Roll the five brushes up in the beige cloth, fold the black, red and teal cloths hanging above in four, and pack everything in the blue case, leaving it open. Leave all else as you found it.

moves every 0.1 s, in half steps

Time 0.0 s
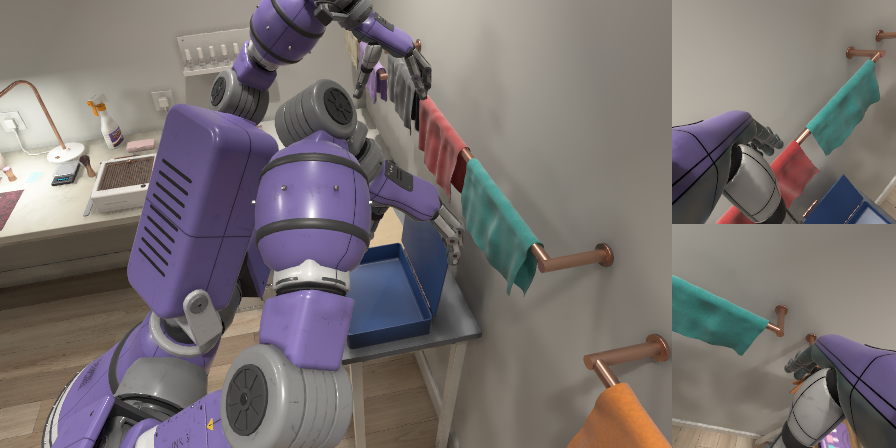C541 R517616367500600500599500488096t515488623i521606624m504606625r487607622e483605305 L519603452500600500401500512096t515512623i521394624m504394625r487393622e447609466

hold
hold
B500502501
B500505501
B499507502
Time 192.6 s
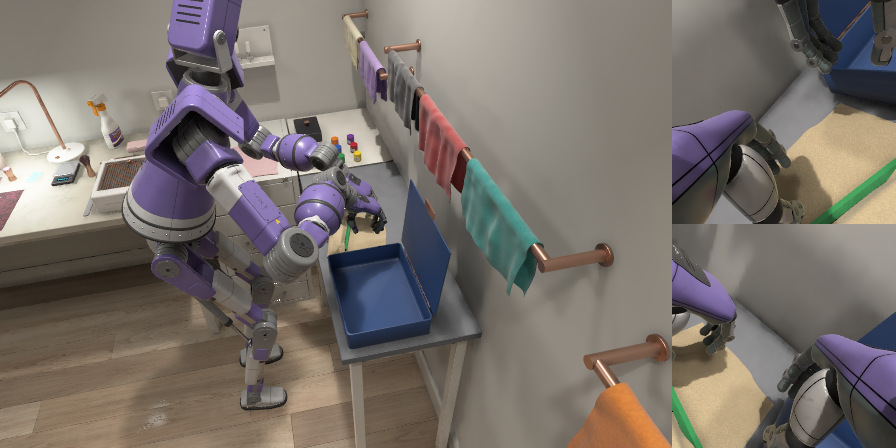C541 R508735511497600499595503530039t515520624i521574625m504574625r488575622e466682430 L505749545500600500403500524038t515479624i521426625m504426626r488426622e422709596

R506522536502510494500e507526539 L531508526500506500500
R506526525 L524514517
R508526518501504498500 L523516513
R511528510 L518520509
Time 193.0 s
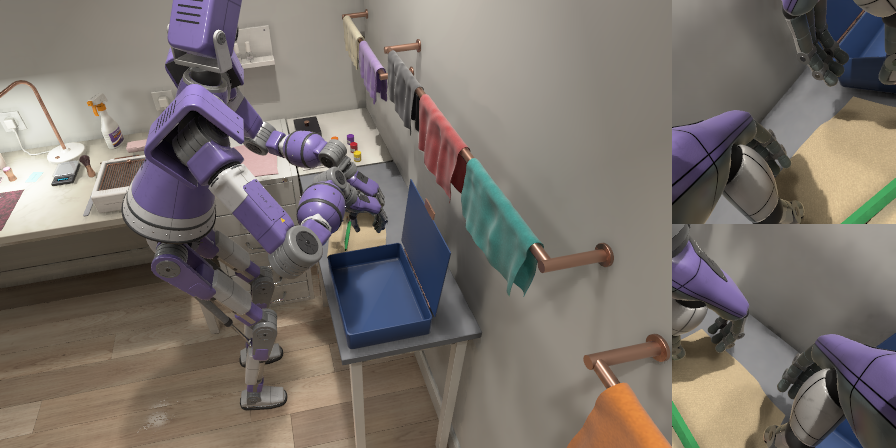C541 R509740517499600500597501526039t515520624i521574625m504574625r488575622e467686437 L511752549500600500404500527038t515480624i521426625m504426626r488426622e425707598

R512530507 L519518507
R512530507 L517516506
R511530506 L514514507
R511530506 L509512505
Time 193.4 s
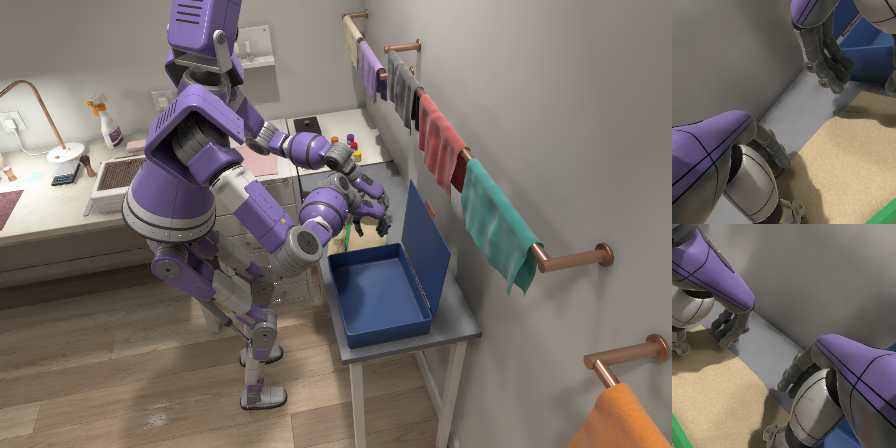C541 R512746518499600500597500525039t515520624i521574625m504574625r488575622e467689439 L514755550500600500404500527038t515480624i521426625m504426626r488426622e427707597

R511530506 L506508502
R512528507
R511528506 L502502501
R511526506
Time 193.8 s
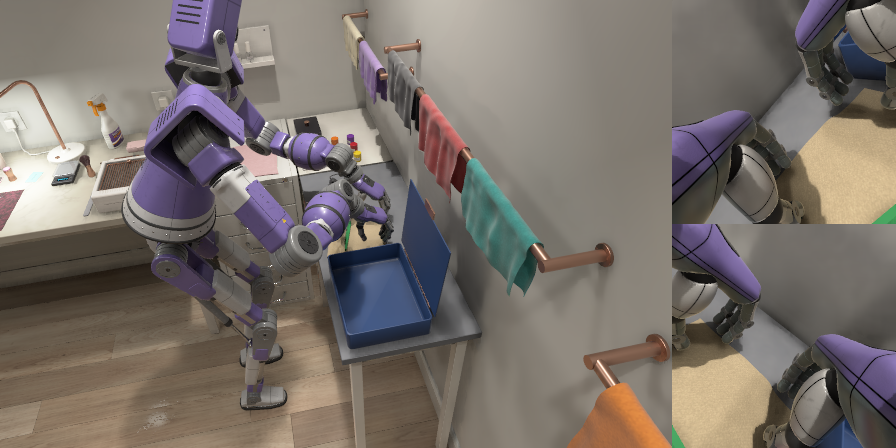C541 R514752519499600500597500525039t515520624i521574625m504574625r488575622e466691442 L515756551500600500404500527038t515480624i521426625m504426626r488426622e428707597

R507522505
R506514502e504500506
R504510501
hold
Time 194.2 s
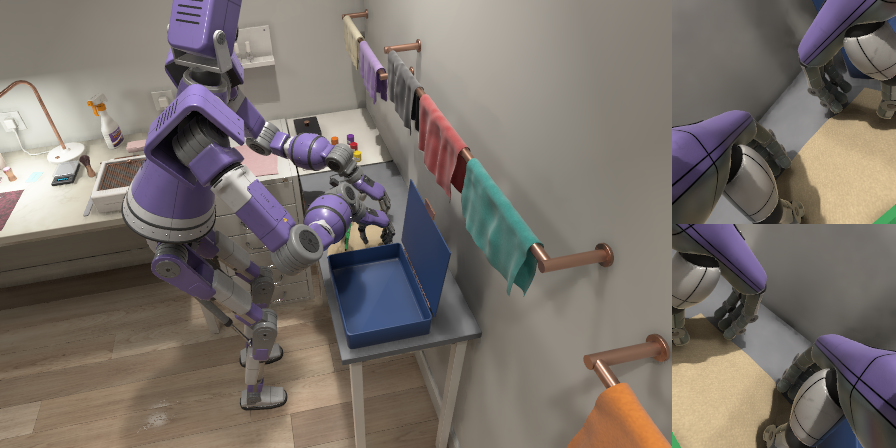C541 R515756520500600500597500525039t515520624i521574625m504574625r488575622e467691444 L515756551500600500404500527038t515480624i521426625m504426626r488426622e428707597

hold
hold
R500502500
R500504500 L500504500
R500508500 L500510500
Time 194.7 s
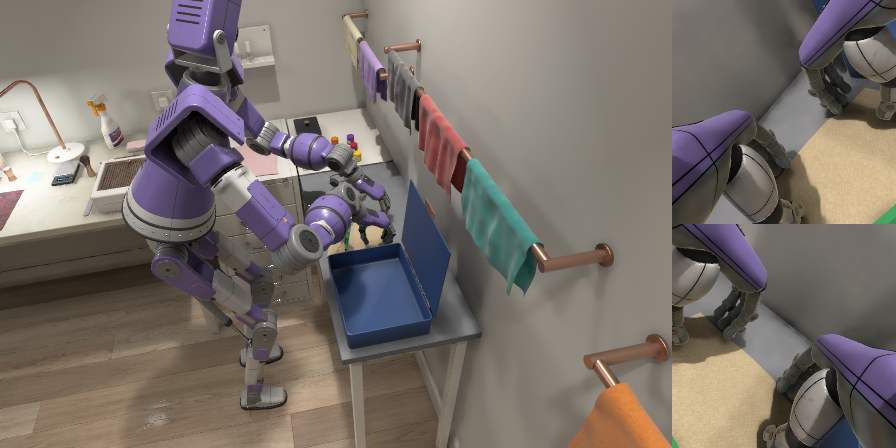C541 R516757520500600500597500525039t515520624i521574625m504574625r488575622e467691444 L515757551500600500404500527038t515480624i521426625m504426626r488426622e428707597

R500512500 L498514499
R500516500 L498516499
R500516500 L500514500
R500512500 L500512500
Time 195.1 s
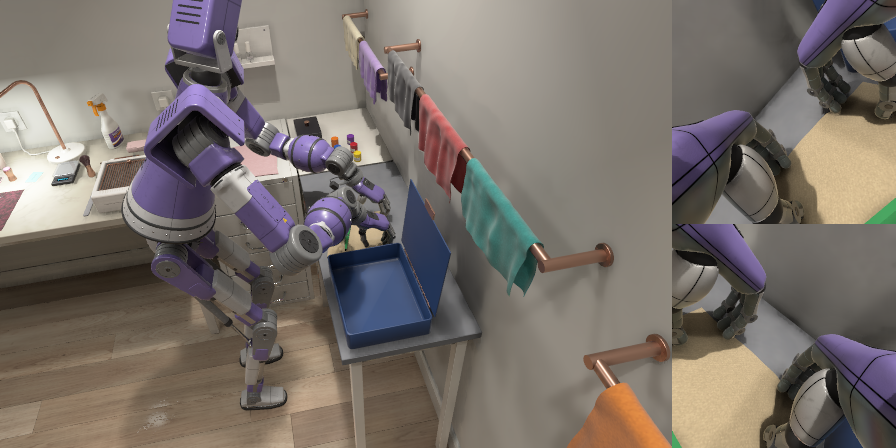C541 R516759520500600500597500525039t515520624i521574625m504574625r488575622e466692445 L515760551500600500404500527038t515480624i521426625m504426626r488426622e427707596

R500508500
L500504500
L500504500
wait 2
Rt500504500i500495500m500496500r500495500 Lt500496500i500504500m500505500r500505500
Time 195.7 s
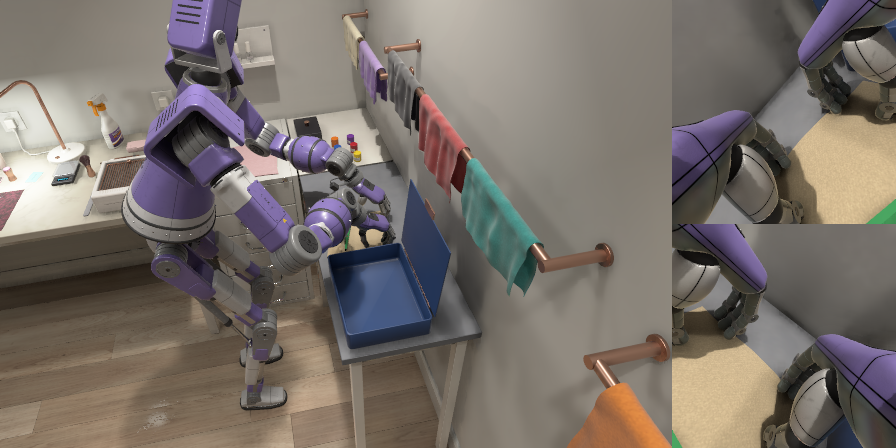C541 R516760520500600500597500525039t515520624i521574625m504574625r488575622e466693445 L515760551500600500404500527038t515480624i521426625m504426625r488426622e427707596

hold
Rt500504500i500495500m500496500r500495500 Lt500496500i500504500m500505500r500505500
Rt500504500i500495500m500496500r500495500 Lt500496500i500504500m500505500r500505500
Rt500504500i500495500m500496500r500495500 Li500504500m500505500r500505500
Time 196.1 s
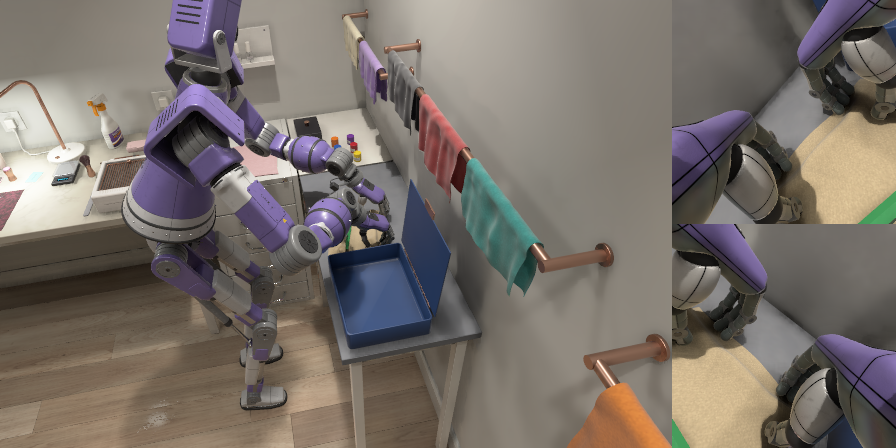C541 R516760520500600501597500525030t515524624i521568625m504569625r488568622e466693445 L515760551500600500404500527028t515475624i521432625m504433625r488432622e427707596

Rt500504500i500495500m500496500r500495500 Lt500496500i500504500m500505500r500505500
Rt500504500i500495500m500496500r500495500 Lt500496500i500504500m500505500r500505500
Rt500504500i500495500m500496500r500495500 Lt500496500i500504500m500505500r500505500
Rt500504500i500494500m500496500r500495500 L499504502t500496500i500504500m500505500r500505500
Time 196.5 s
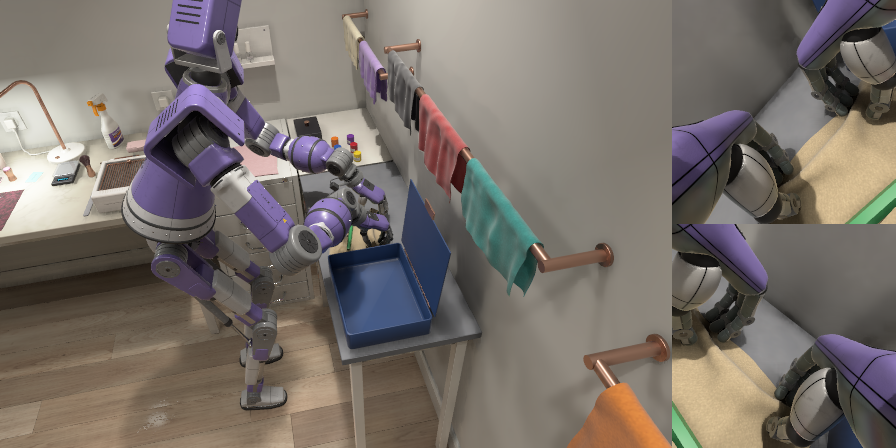C541 R516760520500600501597500525021t515528624i521564626m504564625r488562622e466693445 L515760551500600500404500527020t515472624i521436625m504438625r488438622e428707596

Rt500504500i500494500m500496500r500495500 Lt500496500i500505500m500505500r500505500
Rt500504500i500494500m500496500r500495500 Lt500496500i499505500m500505500r500505500
Rt500505500i500493499m500496500r500494500 Lt500495500i499505500m500505500r500505500
Rt500505500i500493499m500495500r500494500 Lt500495500i500506500m500505500r500505500
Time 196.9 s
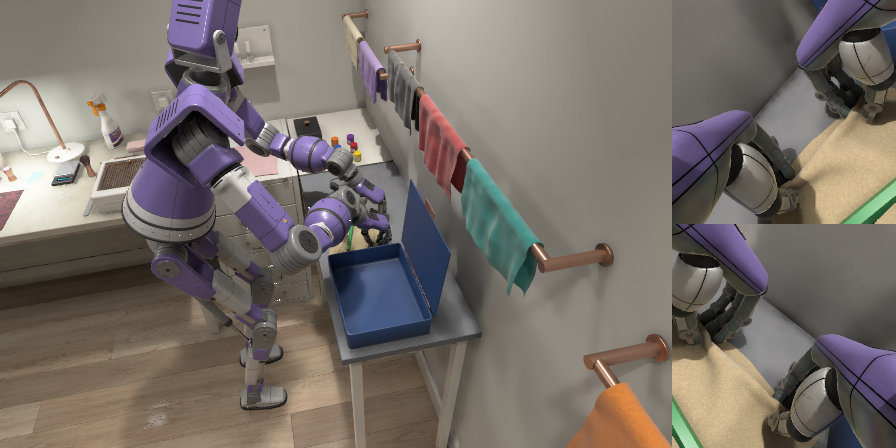C541 R516760521500600501597500525009t515534624i521557626m504559625r488555622e466693445 L515760551500600500404500527009t515467624i521441626m504445625r488445622e428707596

Rt500505500i500493499m500495500r500494500 L499504502502500501500t500495500i500506500m500505500r500505500
Rt500505500i500495500m500495500r500494500 Lt500495500i500506500m500505500r500505500
Rt500505500i500495499m500495500 Lt500495500i500506499m500505500r500505500
Rt500506500i499495499m500495500 Lt499494500i500507499
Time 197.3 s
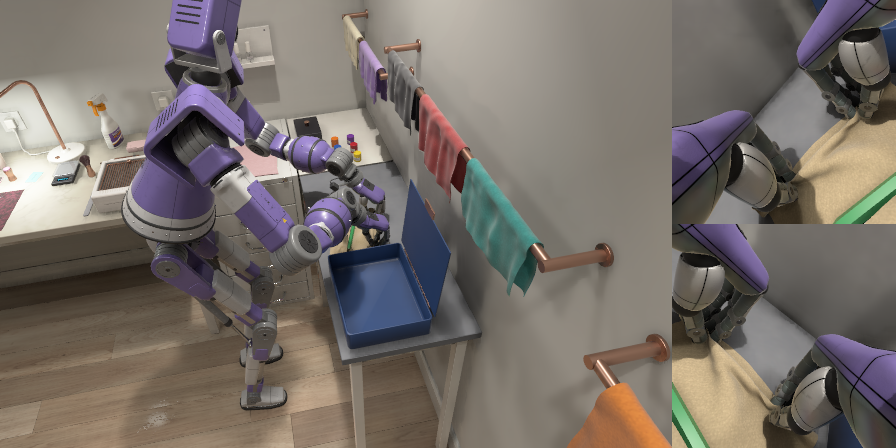C541 R516760520500600501597500525000t515538625i522551626m504552625r487548622e466693445 L515760551500600500404500527000t516462625i521448626m504451626r487451622e428707596

Rt500507499m500495500 Lt499493500
Rt500505499i499496499m500499500 Lt500493498i499504499m500502499
Rt500511497i499493498m500499499 Lt500488496i499507498m500504498
Rt501514495i499491497m500498498 Lt500487495i499509497m500505498
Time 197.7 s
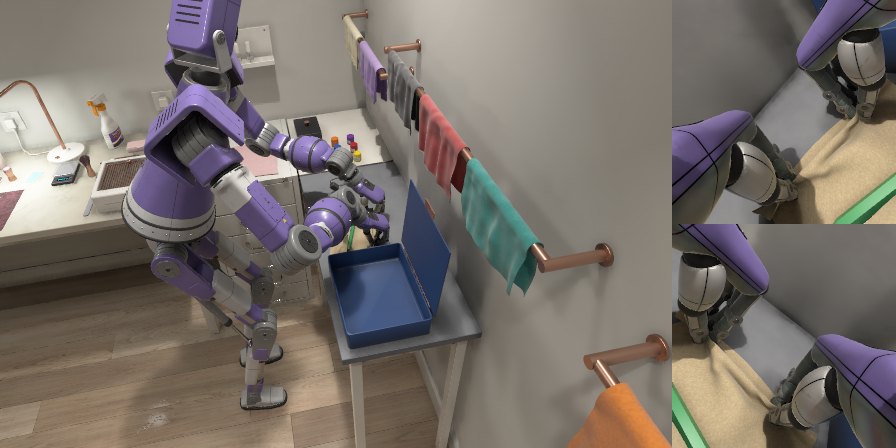C541 R515760521500600501597500525000t515539626i521552626m504549625r487547622e466693445 L515760551500600500404500527000t516461626i522449626m504452626r487453622e428707596

hold
hold
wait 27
R503502499 L499504502
R504500499 L501500504
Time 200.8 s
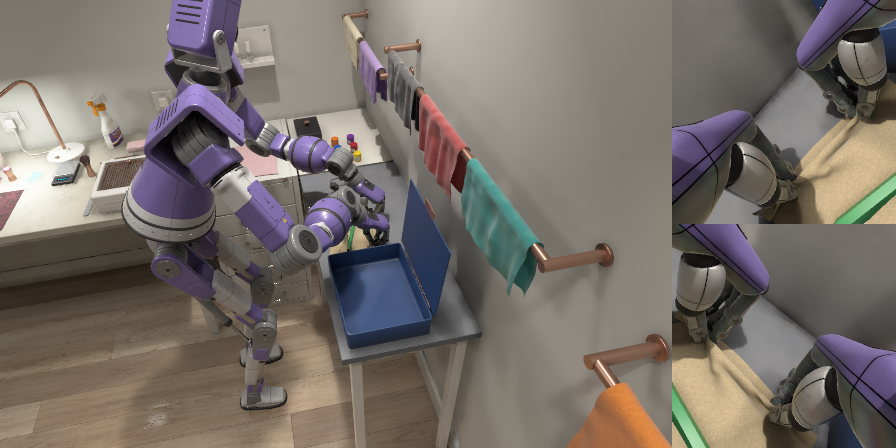C541 R516760521500600500597500525000t515539625i521551626m504549625r487547622e466693445 L515760551500600500404500527000t516462625i522450626m503453626r487453622e428707596

R508496501 L504496506500498500500
R513492505498496499500 L510492508500496500500
R520492509498492499500 L513492511500494500500
R525494513500490500500 L516494514500490500500
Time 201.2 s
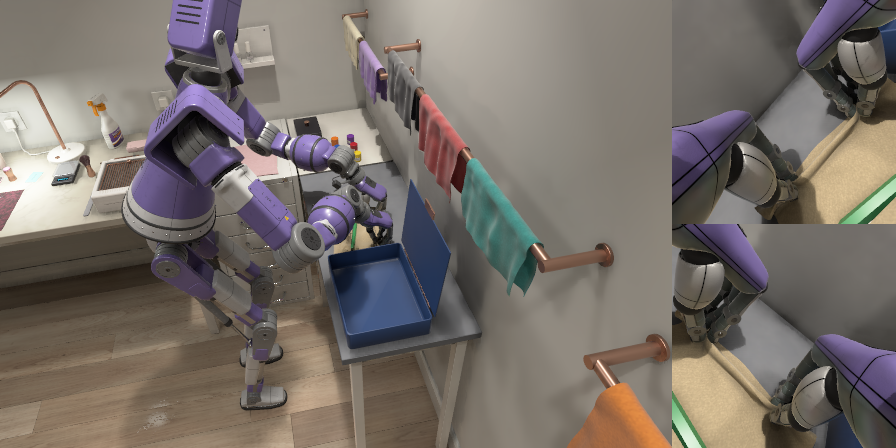C541 R519758522500600500596500529000t515539625i521551626m504549625r488547622e468692446 L517758552500600500403500524000t516462625i522450626m503453626r487453622e429707596

R527496514500490500500 L516498514500488500500
R527498514500488500500 L518498515500488500500
R527498514501488498500 L518498515500488500500
R526498516501488498500 L518496515500488500500
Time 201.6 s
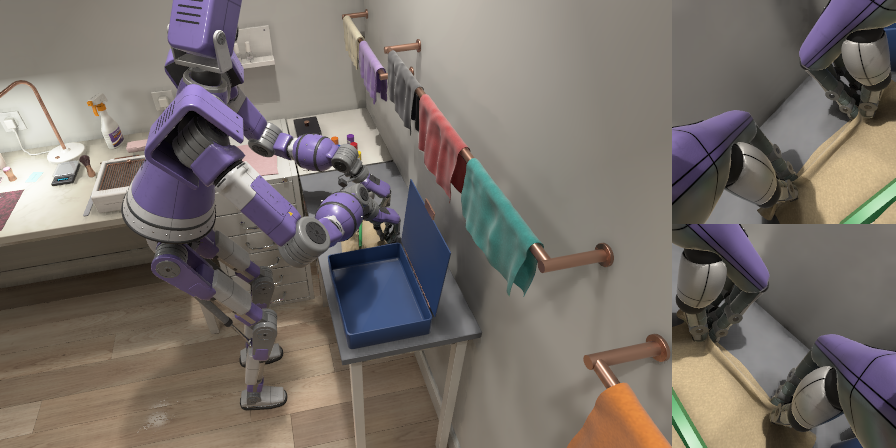C541 R524758524500600500594500535000t515539625i521551626m504549625r487547622e471690449 L520758555500600500401500516000t516462625i522450626m503453626r487453622e430707594

R522494514500490500500 L512496513500490500500
R517490511500490500500e519484507 L509490512500492500500
R505482504 L500482506501494498500
R496476501 L493474502
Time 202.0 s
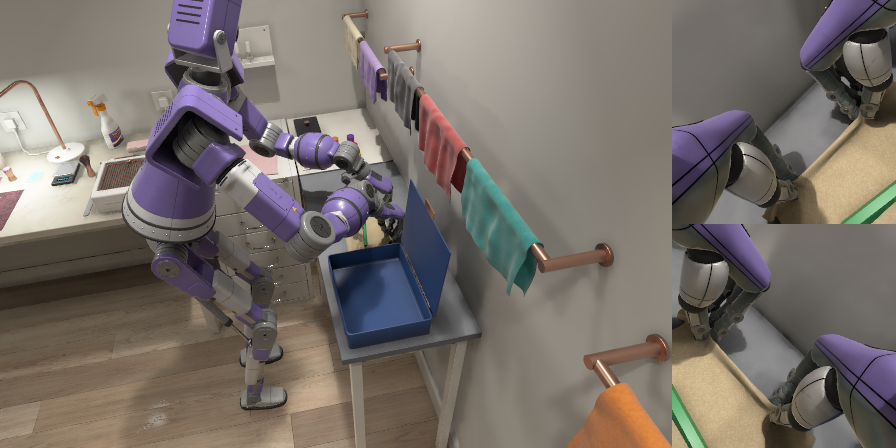C541 R527755527500600500591500541000t515539625i521551626m504549625r487547622e474688450 L522755557500600500400500510000t516462625i522450626m503453626r487453622e431707594

R486472497 L484472498
R480470497 L480472497
R476470496 L476472496
R474470495 L474472497
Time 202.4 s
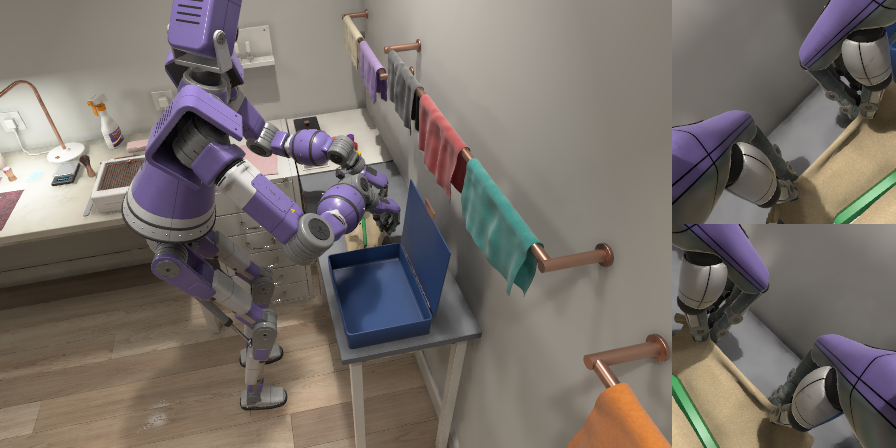C541 R523749526501600500591500541000t515539625i521551626m504549625r487547622e473687447 L518749556501600500400501510000t516462625i522450626m503453626r487453622e428707595

R472474494 L470474495e488498517
R468478495 L470476495e486498516
R466480494 L468480495
R466482494 L468482495
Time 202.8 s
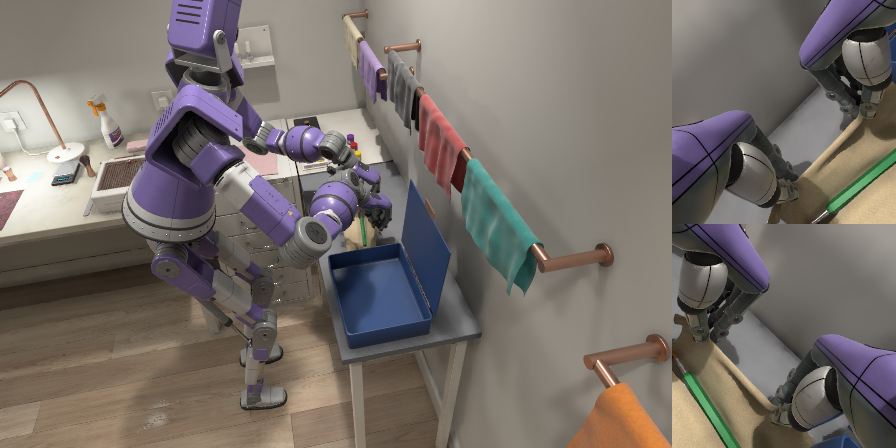C541 R516744525501600500591499541000t515539625i521551626m504549625r488547622e472686443 L511744555501600500400501510000t516462625i522450626m503453626r487453622e425707598

R469486493 L466486494
R470490494 L470490495
R476494496 L475494498
R484496496 L484496498
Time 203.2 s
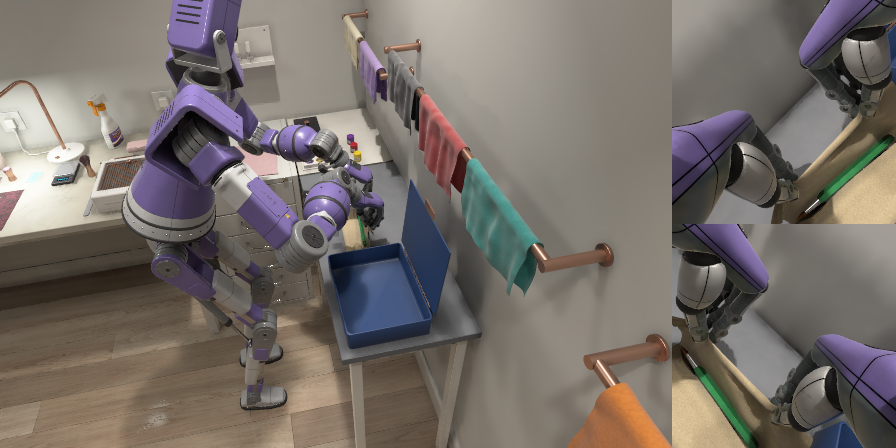C541 R511742524501600500591499541000t515539625i521551626m504549625r488547622e470686441 L506742554501600500400501510000t516462625i522450626m503453626r487453622e421708599

R492498497
hold
L500500500
R500502500
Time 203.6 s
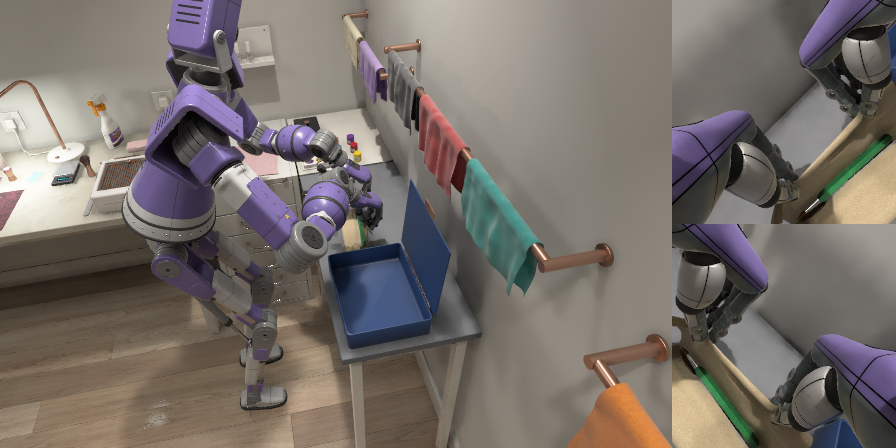C541 R510742524500600500591500541000t515539625i521551626m504549625r488547622e470686440 L505742554501600500400501510000t516462625i522450626m503453626r487453622e420708599

hold
hold
hold
hold
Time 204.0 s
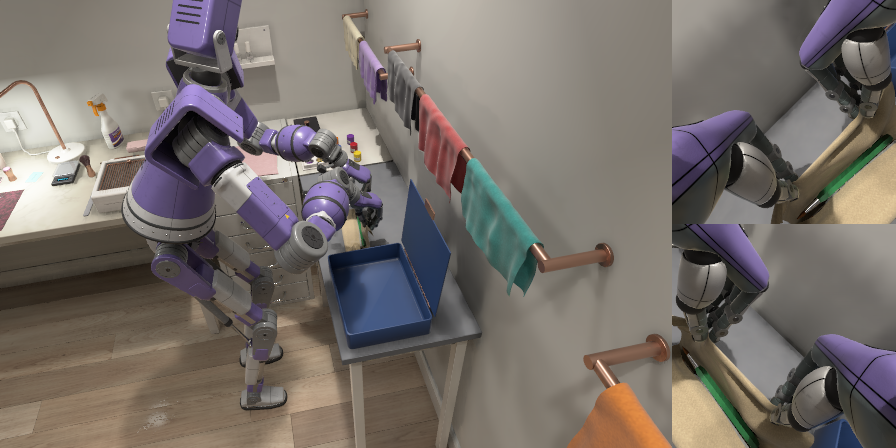C541 R510742524500600500591500541000t515539625i521551626m504549625r488547622e470686440 L505742554501600500400501510000t516462625i522450626m503453626r487453622e420708599

hold
hold
hold
hold
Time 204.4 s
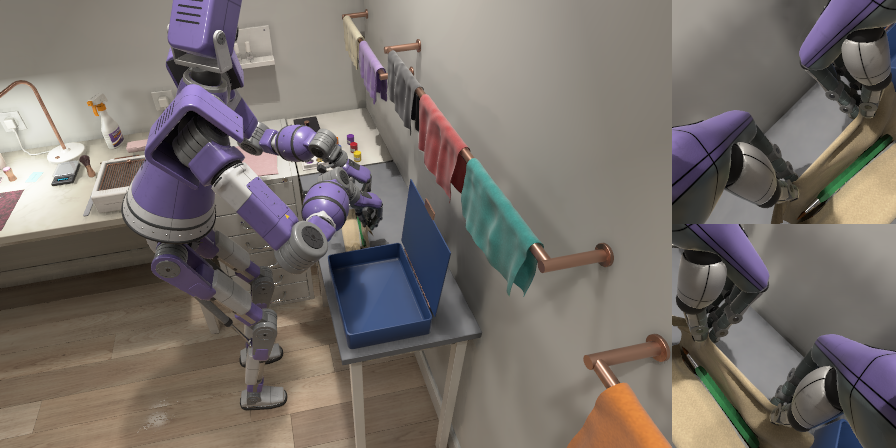C541 R510742524500600500591500541000t515539625i521551626m504549625r488547622e470686440 L505742554501600500400501510000t516462625i522450626m503453626r487453622e420708599

hold
R496498499 L497498501
R494496498e502494494 L494498500
R488494498501498498500e501494492 L486494497501500498500
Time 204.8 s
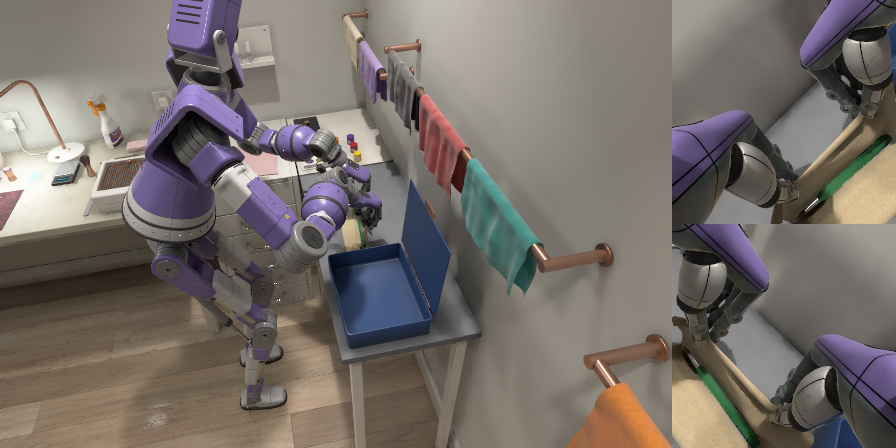C541 R509742524500600500591500541000t515539625i521551626m504549625r488547622e470686440 L504742554501600500400501510000t516462625i522450626m503453626r487453622e420708600

R482492496502498494500 L482492498501500496500
R476492496500500494500 L477492498502500494500
R474494495500500494500 L474494497503500492500
R474500495501500492500 L474500497501500492500
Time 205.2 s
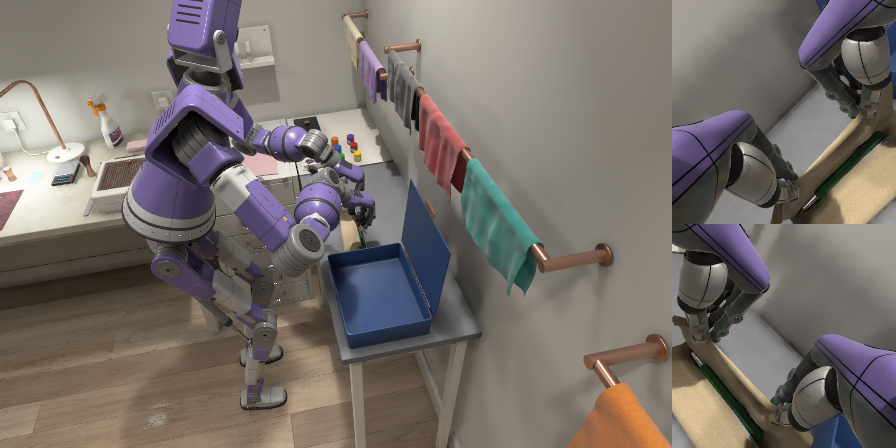C541 R505740523505600501591495542000t515539625i521551626m504549625r488547622e468686438 L500740553505600501401505510000t516462625i522450626m503453626r487453622e415708600

R474502495501500492500 L474504495501500492500
R472508494501500492500 L474506495501500492500
R474510495502500490500 L474508495502500490500
R474514495503500491500 L474514497502500490500
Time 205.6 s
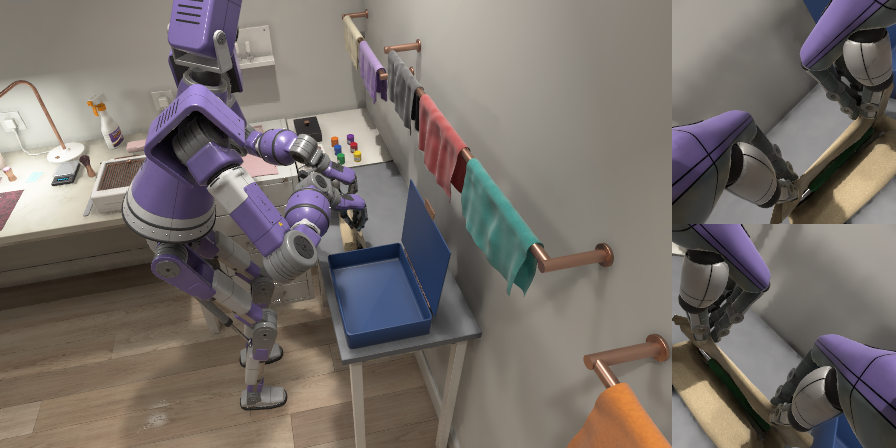C541 R500742522512599502590488541000t515539625i521551626m504549625r488547622e464689436 L495742552512599502401512510000t516462625i522450626m503453626r487453622e408709601

R476514496501500492500 L474516497503500492500
R476516496501500492500 L476518496503500492500
R478518496501500492500 L480518497501500492500
R481520495503500492500e485508495 L480518497501500492500
